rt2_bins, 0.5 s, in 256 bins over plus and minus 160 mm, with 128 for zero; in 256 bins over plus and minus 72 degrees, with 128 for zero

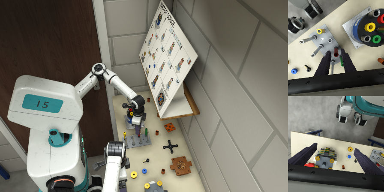R 295 -195 262, 0 0 -100, 0 100 0, 128. L 464 177 83, 0 1 -100, 46 89 0, 34. Base. Camera 280 -642 1254, 18 67 -72, 97 -25 1

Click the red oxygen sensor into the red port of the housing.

0 128 128 128 128 128 128 0 128 128 117 128 128 128 187 128 128 128
